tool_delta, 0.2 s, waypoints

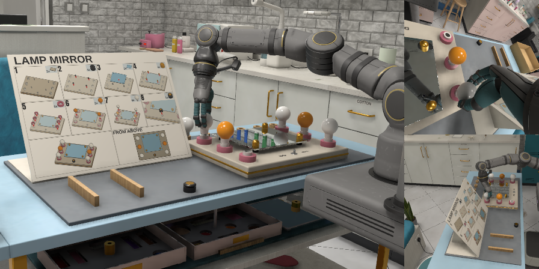R 19 288 1325, 9 97 24, -31 25 -92, 38, tips 13 11 105, 20 62 105, 5 62 106. Base. Camera 1234, 1 24 97, 100 -4 0

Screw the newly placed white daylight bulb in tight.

R498498500500527604483t501520497i499492498m500491497 B501500500
